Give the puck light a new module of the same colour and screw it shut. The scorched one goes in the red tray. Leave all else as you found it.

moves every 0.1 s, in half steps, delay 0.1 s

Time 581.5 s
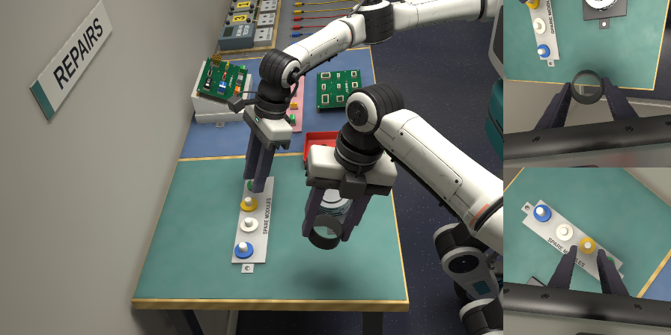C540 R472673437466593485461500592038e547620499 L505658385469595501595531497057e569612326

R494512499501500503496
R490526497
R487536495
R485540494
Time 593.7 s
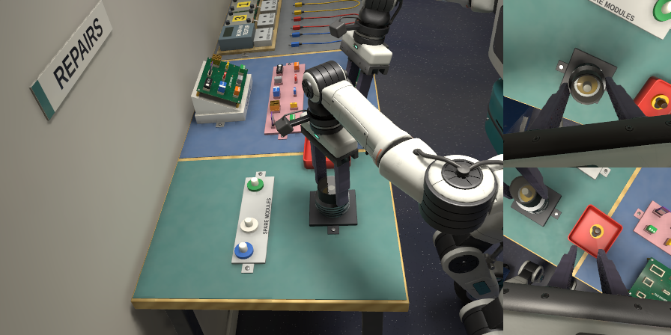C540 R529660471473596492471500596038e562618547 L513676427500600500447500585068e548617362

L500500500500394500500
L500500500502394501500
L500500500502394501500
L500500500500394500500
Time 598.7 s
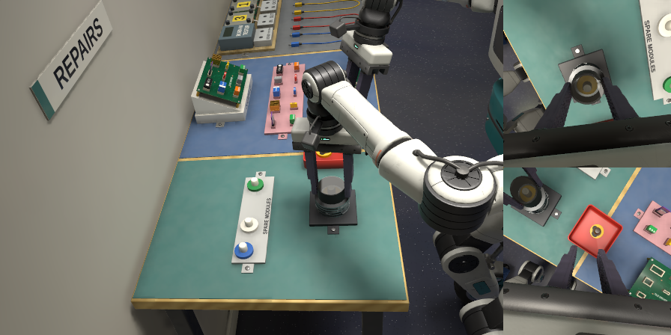C540 R529660471473596492471500596038e562618547 L513676427500600500408500539057e548618362

L500502500500608500500
L500502500500606500500
L500502500500606500500
L500502500500608500500
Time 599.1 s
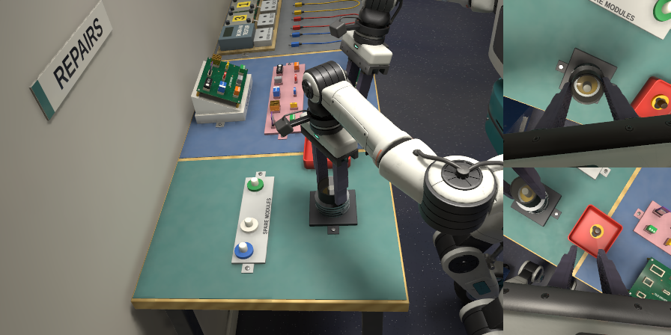C540 R529660471473596492471500596038e562618547 L513676427500600500466500594057e548618362

L500502500500608500500
L500502500500606500500
L500502500500606500500
L500502500500590500500
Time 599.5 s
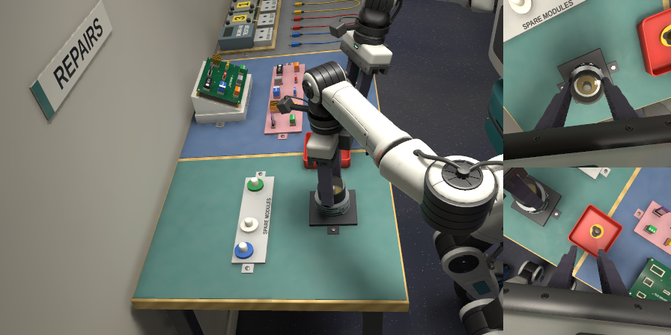C540 R529660471473596492471500596038e562618547 L513676427500600500546500589057e548617361

L500500500500548500500
hold
hold
L500500500500500500511
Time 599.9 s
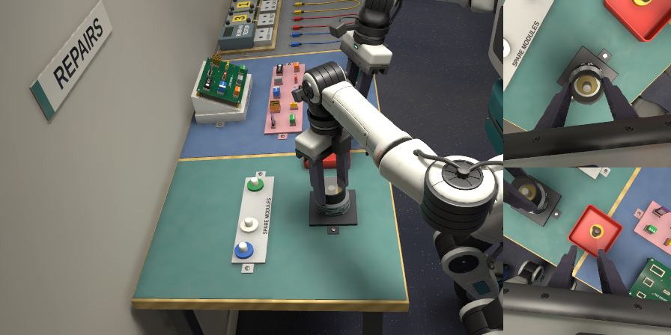C540 R529660471473596492471500596038e562618547 L513676427500600500578500563057e548617361

hold
hold
hold
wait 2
L500500500500496500500
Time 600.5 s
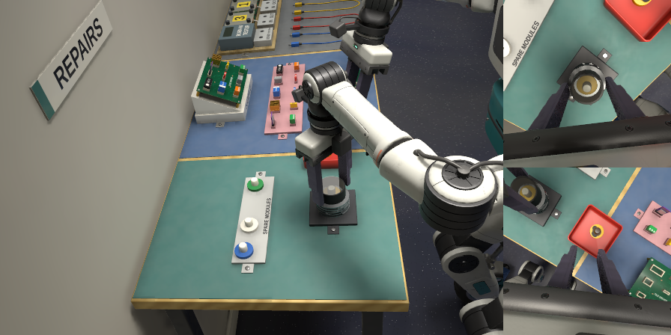C540 R529660471473596492471500596038e562618547 L513676427500600500578500563068e548617361

L500500500500462500500
L500500500500420500500
L500500500500400500500
L500500500500394500500
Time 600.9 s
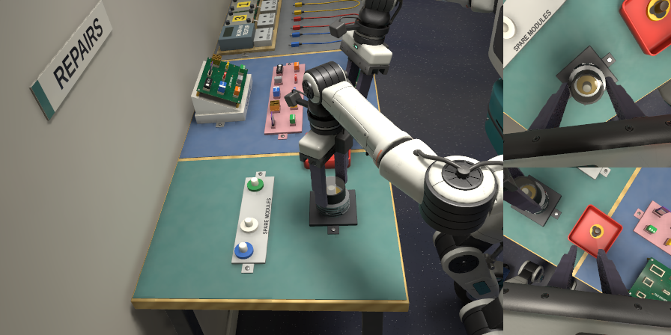C540 R529660471473596492471500596038e562618547 L513676427500600500555500583068e548617361

L500500500500392500500
L500500500500394500500
L500500500500394500500
L500500500500394500500
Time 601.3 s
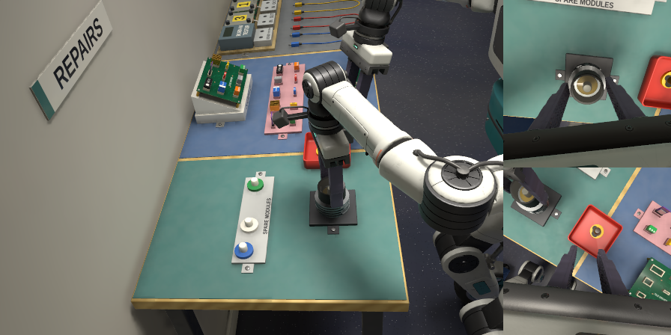C540 R529660471473596492471500596038e562618547 L513676427500600500477500597068e548618362

L500500500502394501500
L500500500502392501500
L500500500501392498500
L500500500501394498500
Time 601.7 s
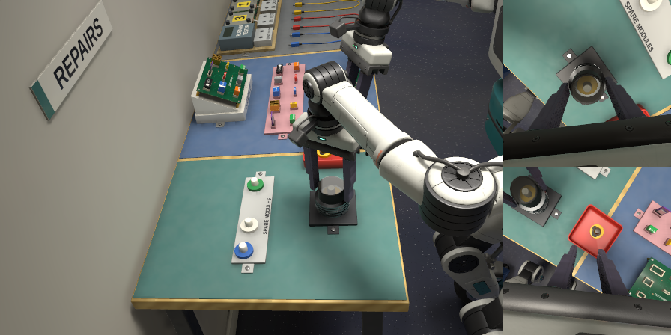C540 R529660471473596492471500596038e562618547 L513676427499600500413499549068e548618361

L500500500500394500500
L500500500500394500500
L502500501500394500500
L500500500500394500500
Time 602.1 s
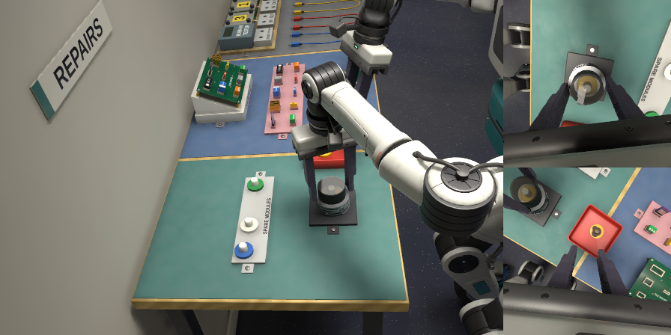C540 R529660471473596492471500596038e562618547 L513676427500600500405500469068e548618362

L500500500500394500500
L500500500500392500500e498492499
L500500500500392500500
L500500500500394500500
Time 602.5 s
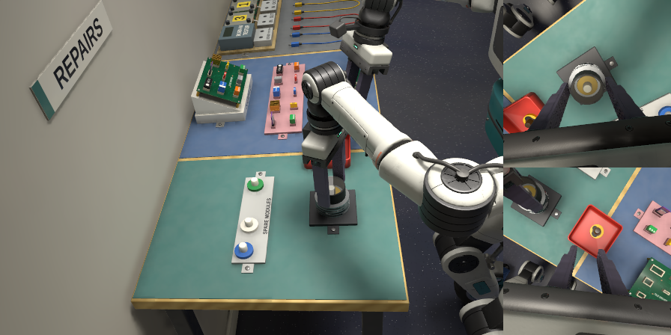C540 R529660471473596492471500596038e562618547 L513676427500600500458500409068e548618361

L500500500500394500500
L500500500500394500500
L500500500500394500500
L500500500500394500500
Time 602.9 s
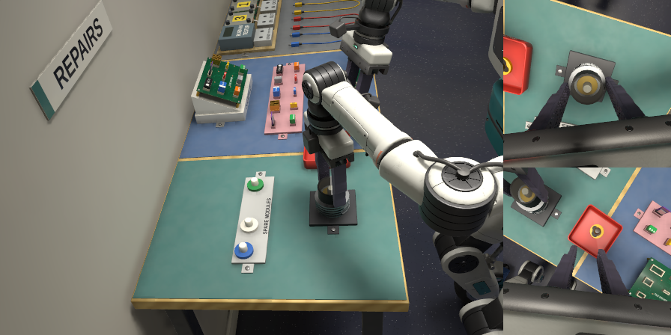C540 R529660471473596492471500596038e562618547 L513676427500600500538500407068e548618361

L500500500500392500500
L500500500500392500500
L500500500500394500500
L500500500500398500500
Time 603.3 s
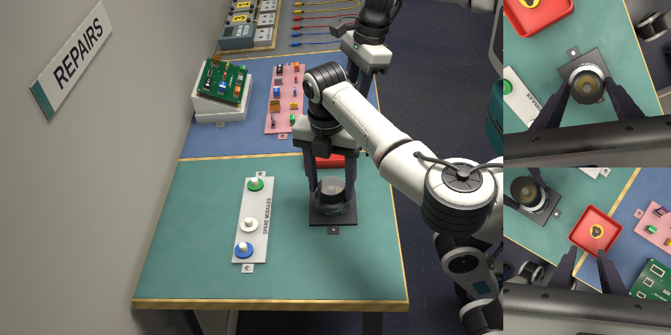C540 R529660471473596492471500596038e562618547 L513676427499600500594501465068e548618361

L500500500501430498500
L500500500501472498500
hold
hold
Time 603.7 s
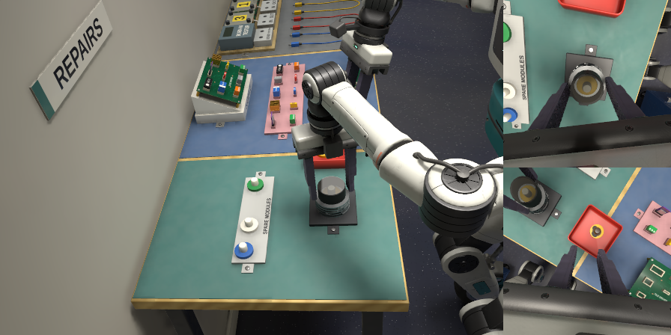C540 R529660471473596492471500596038e562618547 L513676427500600501599500516068e548619361

L500500500500502500460
L500500500500502500460
L500500500500500500460
hold
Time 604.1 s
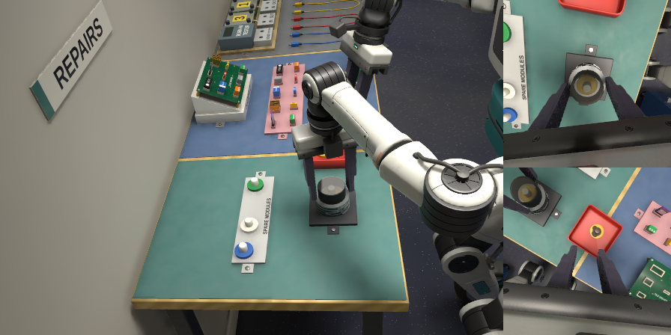C540 R529660471473596492471500596038e562618547 L513676427500600501599500516068e548619361

hold
L500500500500500500490
L500500500500518500490
L500500500500560500490
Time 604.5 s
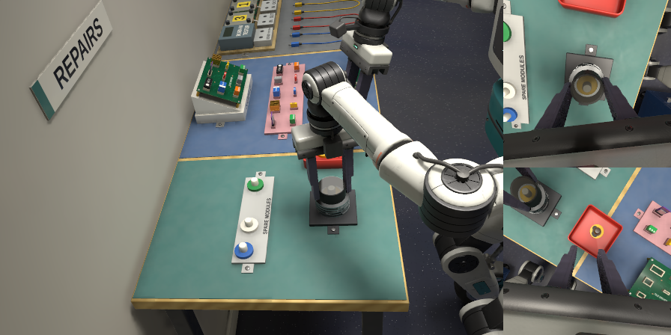C540 R529660471473596492471500596038e562618547 L513676427500600501599500516057e548619361

L500500500499594502500
L500500500499604502500
L500500500500606500500
L500500500500606500500
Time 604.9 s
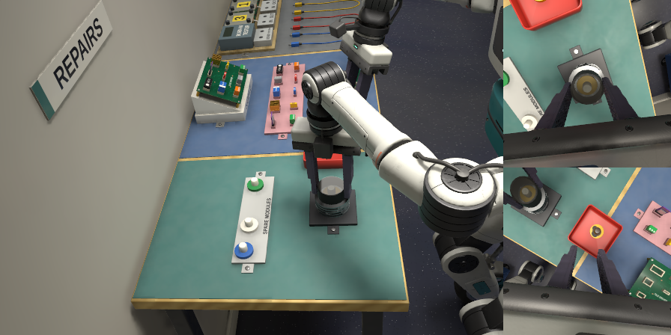C540 R529660471473596492471500596038e562618547 L513676427500600500590500456057e548618361

L500500500499606502500
L500500500499608502500
L500500500500608500500
L500500500500606500500
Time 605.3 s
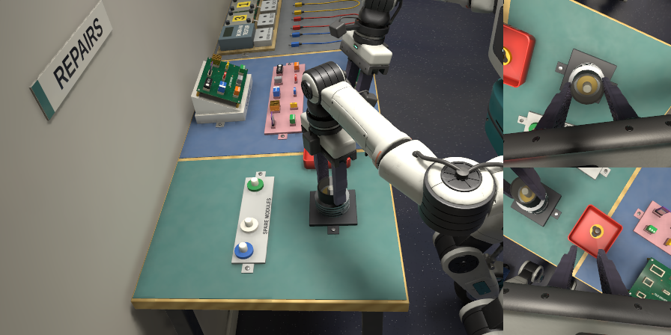C540 R529660471473596492471500596038e562618547 L513676427500600500529500404057e548618362

L500500500500606500500
L500500500500608500500
L500500500502608501500
L500500500502606501500
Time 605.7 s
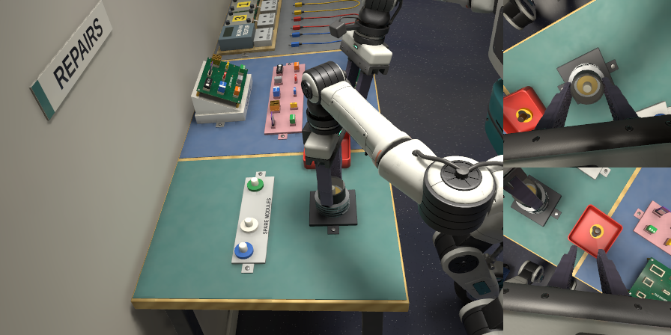C540 R529660471473596492471500596038e562618547 L513676427500600500450500414057e548618362

L500500500500606500500
L500500500500606500500
L500500500502608501500
L500500500500608500500
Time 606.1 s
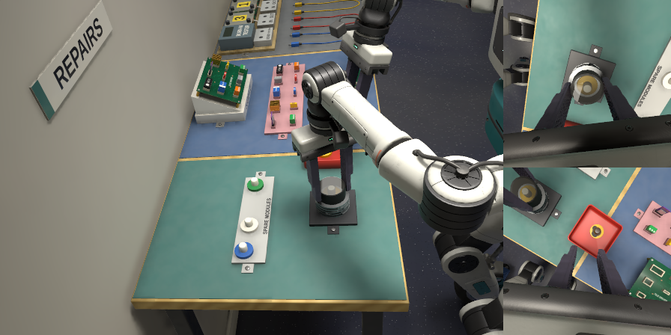C540 R529660471473596492471500596038e562618547 L513676427500600500402500478057e548618362

L500500500500606500500
L500500500500606500500
L500500500500606500500
L500500500500608500500
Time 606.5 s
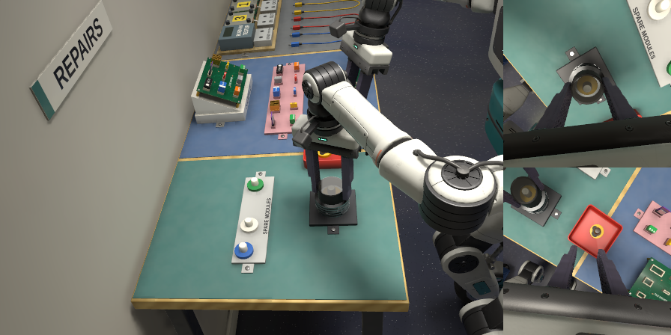C540 R529660471473596492471500596038e562618547 L513676427500600500418500557057e548617362

L500500500500608500500
L500500500500606500500
L500500500500606500500
L500500500500606500500
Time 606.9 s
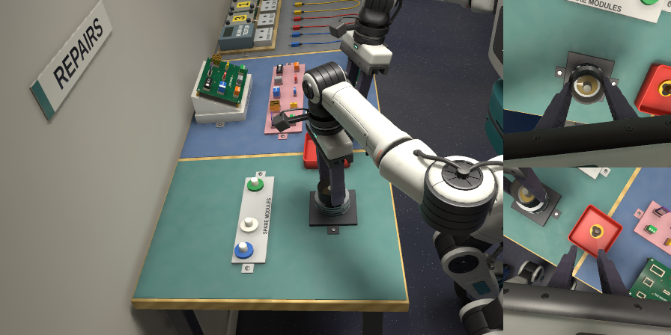C540 R529660471473596492471500596038e562618547 L513677427500600500486500599057e548617361

L500500500500606500500
L500500500500608500500
L500500500500590500500
L500500500500548500500
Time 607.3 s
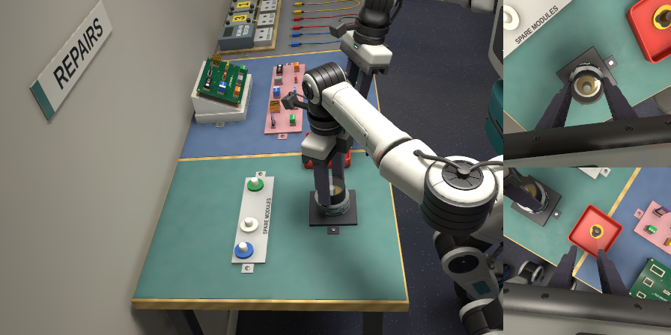C540 R529660471473596492471500596038e562618547 L513677427500600500563500578057e548617361

hold
hold
L500500500500500500512
hold
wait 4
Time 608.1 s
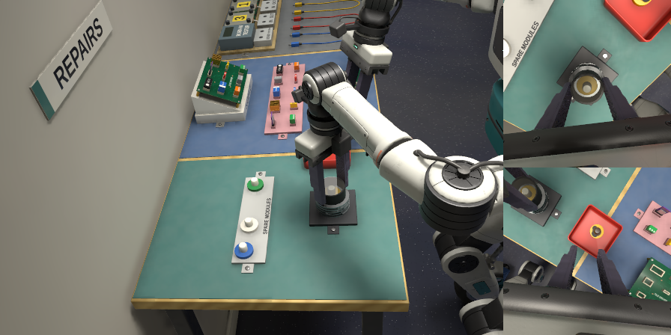C540 R529660471473596492471500596038e562618547 L513677427500600500578500563057e548617361

hold
hold
L500500500500498500500
L500500500500468500500
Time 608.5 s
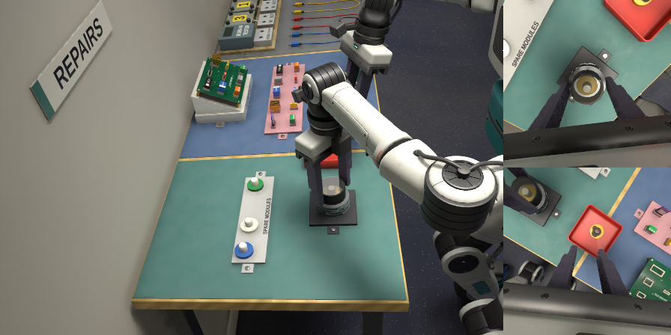C540 R529660471473596492471500596038e562618547 L513677427500600500578500563069e548617361

L500500500500428500500
L500500500500410500500
L500500500500406500500
L500500500500406500500
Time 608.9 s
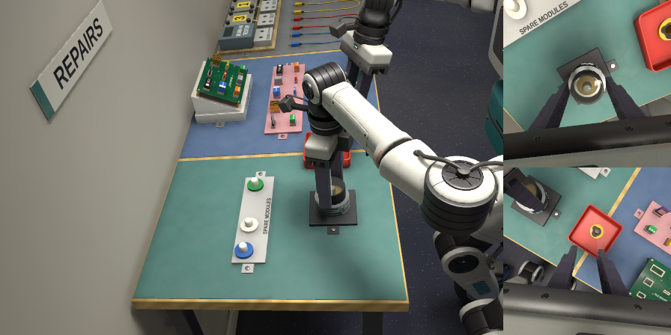C540 R529660471473596492471500596038e562618547 L513677427500600500534500594069e548617361

L500500500500406500500
L502500501500406500500
L502500501501406498500
L500500500501406498500
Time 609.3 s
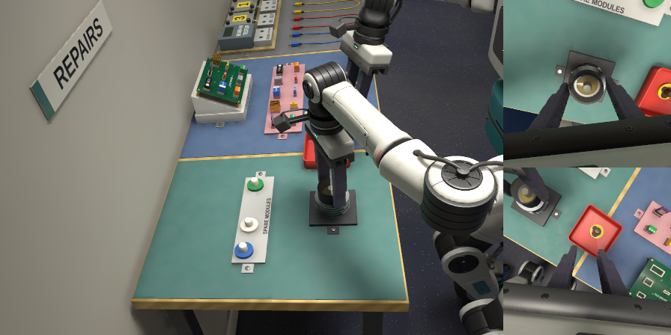C540 R529660471473596492471500596038e562618547 L513677427500600500463500593069e548618361

L500500500500404500500
L500500500500404500500
L500500500500406500500
L500500500500406500500
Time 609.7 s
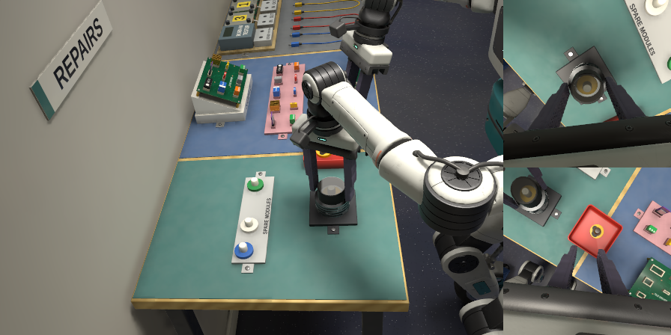C540 R529660471473596492471500596038e562618547 L513677428500600500415500552069e548618362

L500500500500408500500
L500500500500438500500
hold
hold
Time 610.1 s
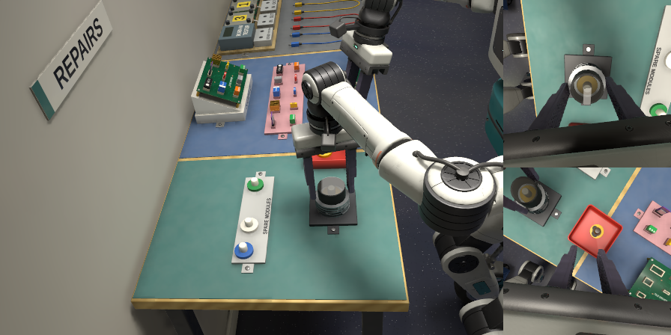C540 R529660471473596492471500596038e562618547 L513677427500600500400500491069e548618362

L500500500500500500460
L500500500500500500460
L500500500500500500460
L500500500500500500490
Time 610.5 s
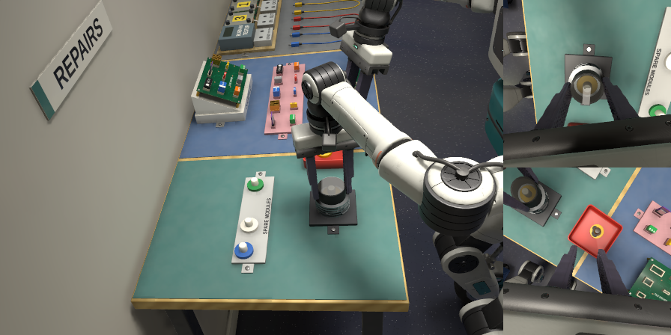C540 R529660471473596492471500596038e562618547 L513677427500600500400500491058e548618362

L500500500500504500490
L500500500500538500490
L500500500500580500500
L500500500500602500500
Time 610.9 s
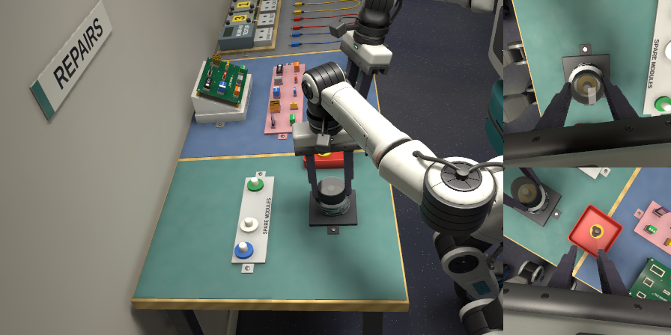C540 R529660471473596492471500596038e562618547 L513677427500600500401500512057e548618362

L500500500500608500500
L500500500500608500500
L500500500500606500500
L500500500500584500500
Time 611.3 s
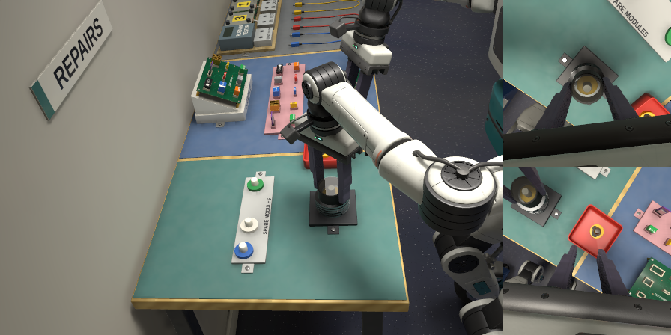C540 R529660471473596492471500596038e562618547 L513677427500600500441500581057e548618362

L500500500500558500500
L500500500500546500500
L500500500500542500500
L500500500500542500500
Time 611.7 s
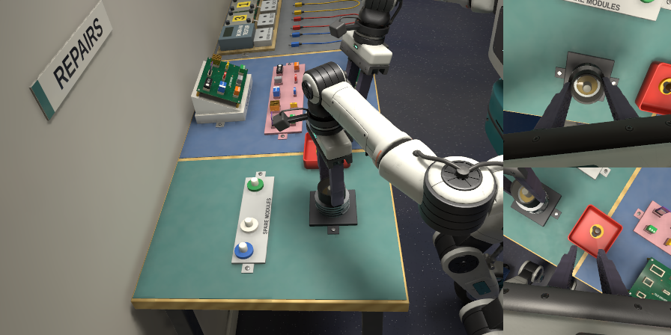C540 R529660471473596492471500596038e562618547 L513677427500600500482500598057e548618362

L500500500500542500500
L500500500500542500500
L502500501500544500500
L502500501500536500500
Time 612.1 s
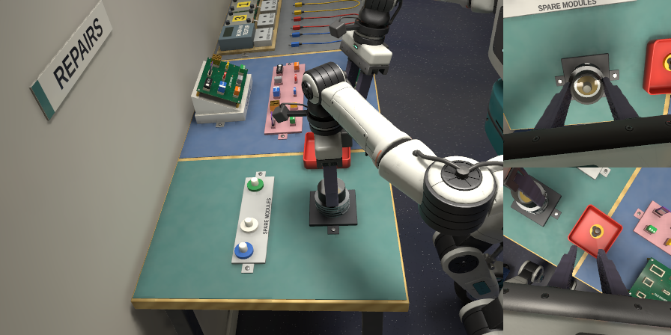C540 R529660471473596492471500596038e562618547 L513677427500600500512500599057e548618361

L502500501500526500500
L500500500500494500500
hold
hold
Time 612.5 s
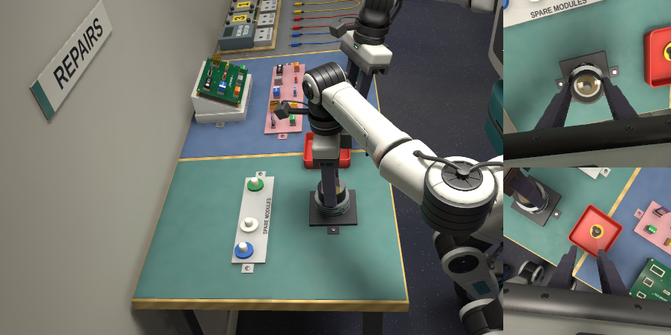C540 R529660471473596492471500596038e562618547 L513677427500600500519500598057e548618361

hold
hold
L498500499500496500527
hold
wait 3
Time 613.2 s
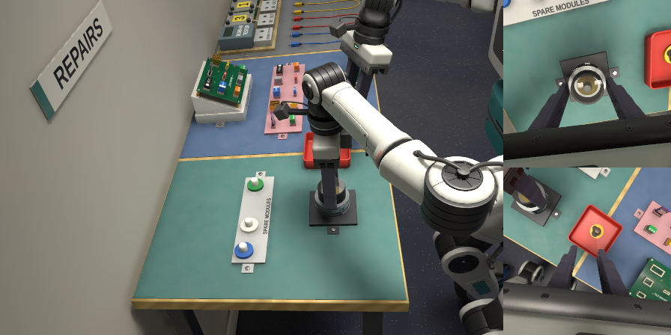C540 R529660471473596492471500596038e562618547 L513677427500600500517500598080e548618361

hold
L502492501
L502476501
L503454495501502503500
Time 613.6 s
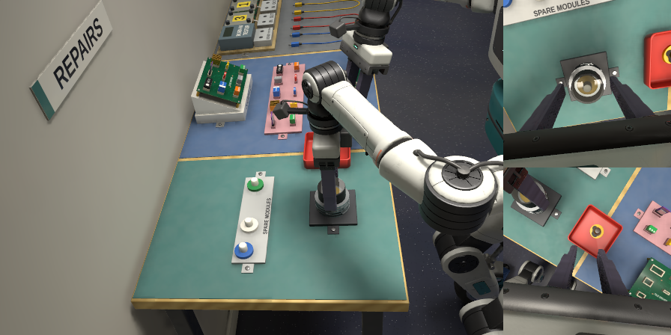C540 R529660471473596492471500596038e562618547 L513675427500600500517500599084e548617361

L512434477501504507500
L524428456502506513500
L539440432504510518500
L547452418504512522500
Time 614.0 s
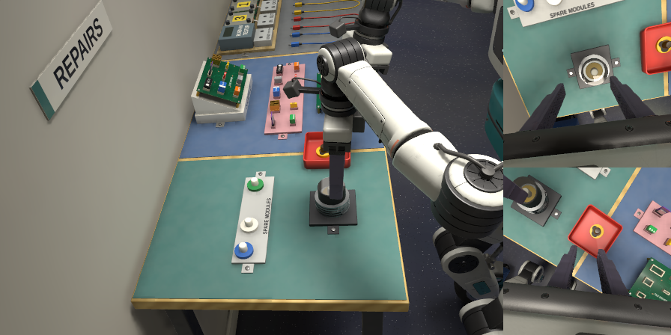C540 R529660472473596491471500596038e562618547 L517661420492600502521500598084e550611355

L548458417501510523500
L542464427500510521500
L530474445500508513500
L518484467501504507500
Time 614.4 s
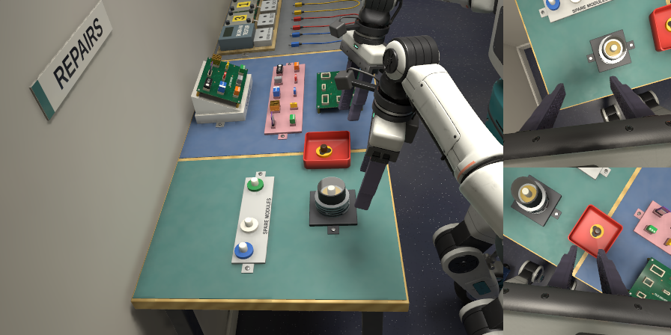C540 R529660471473596491471500596038e562618547 L526652403475597505528503596084e563609333

L508494486
hold
L500500500498500499500
hold
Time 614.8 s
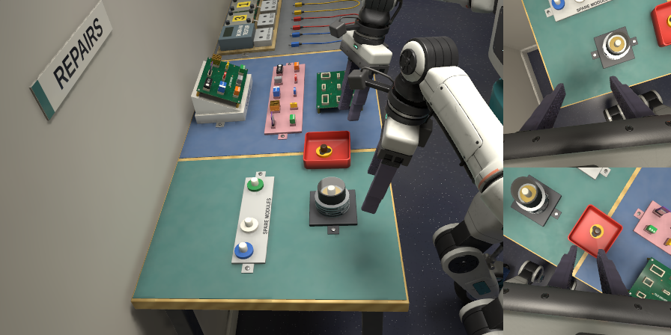C540 R529660471473596492471500596038e562618547 L528651400473596505529503596084e567609328

hold
L499502502
hold
L500500500
hold
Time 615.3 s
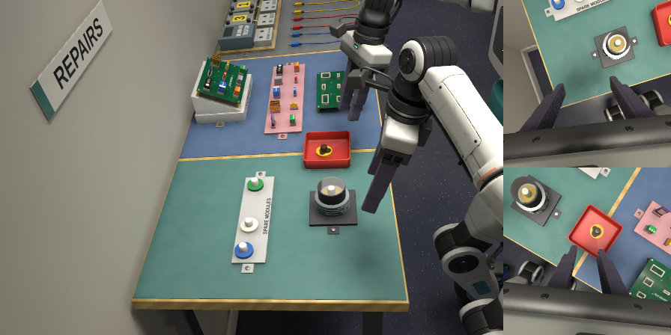C540 R529660471473596492471500596038e562618547 L528651401473596505529503596084e566609328

hold
hold
hold
hold
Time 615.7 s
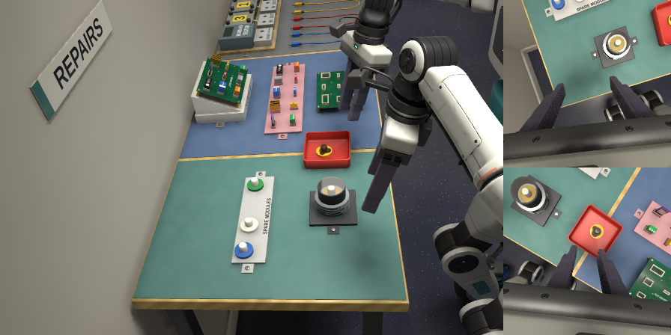C540 R529660471473596492471500596038e562618547 L528651400473596505529503596084e566609328

hold
hold
hold
hold
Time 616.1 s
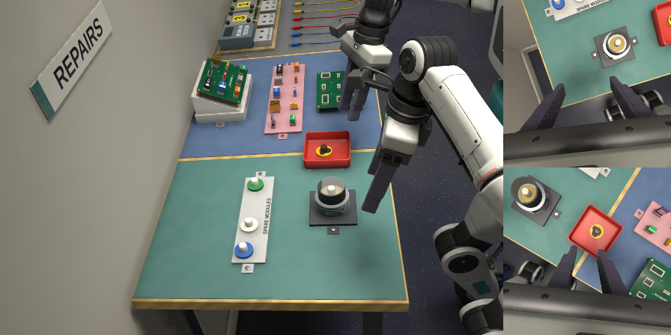C540 R529660471473596492471500596038e562618547 L528651400473596505529503596084e566609328

done
